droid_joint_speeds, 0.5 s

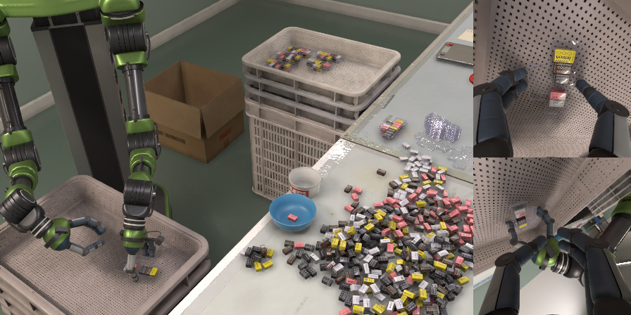R joints -12 38 72 32 -75 -131, 675 92 813, -23 84 -50, -88 4 47, 16, tips 0 -17 146, 12 16 147, -12 16 147. L joints 0 31 79 16 -73 157, 709 197 708, 0 0 -100, 92 -39 0, 77, tips 0 47 145, 12 -47 147, -12 -47 147. Torso joints 408. Camera 1771 403 1880, -79 7 -61, 14 99 -6

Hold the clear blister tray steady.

[0.00, 0.00, 0.00, 0.00, 0.00, 0.00, 0.88, 0.000, 0.000, 0.000, 0.000, 0.000, 0.000, 0.000, 0.000, 0.000, 0.00, 0.03, 0.08, -0.01, -0.10, 0.03, 0.40, 0.000, -0.002, 0.000, 0.000, 0.003, 0.000, 0.000, 0.003, 0.000, 0.000]
